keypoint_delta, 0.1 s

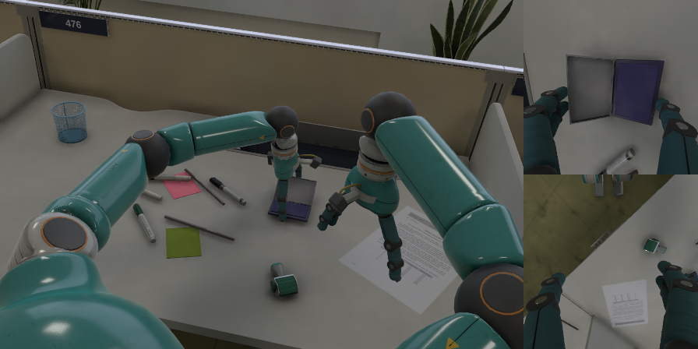R 196 575 638, 0 100 0, -63 0 78, 126, tips 0 -75 146, 12 74 147, -12 74 147. L 118 789 1053, 16 96 21, -23 24 -94, 123, tips 0 74 146, 12 -66 146, -12 -68 147. Camera 1576, 4 57 82, 100 -6 0

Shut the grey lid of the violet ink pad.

R500500501 L495499480513501554501481504t500489504i500511502m500509502
